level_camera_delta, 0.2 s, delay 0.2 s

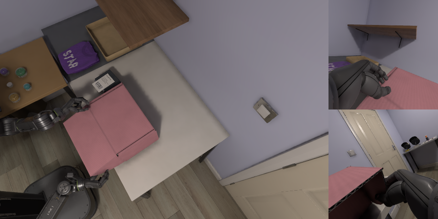R -291 1112 152, 62 23 75, 79 -15 -60, 0, tips 17 29 104, 22 41 104, 6 39 103, -8 36 47, -18 35 43. L -390 969 453, 86 49 9, -4 23 -97, 15, tips 13 -26 104, 19 -53 105, 5 -53 105, -8 -34 55, -18 -33 50. Base. Camera 1169, 0 91 41, 100 0 0

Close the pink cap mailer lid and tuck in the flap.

R500500500500499500500t497521491i494488494m499496498r500499500l501499501 L607490471503517517501t500500500m500500500r500500499l501500499
